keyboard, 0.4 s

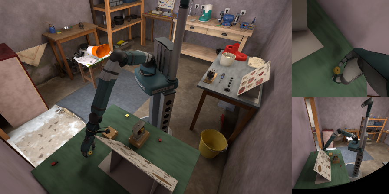R -322 863 451, -6 100 4, -46 1 -89, 21, tips 15 21 124, 15 72 126, 6 43 74. Base. Camera 883, 1 67 75, 100 -2 0

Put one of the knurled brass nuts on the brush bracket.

> f3 x2 thumb 0 3 0 index 0 -4 0
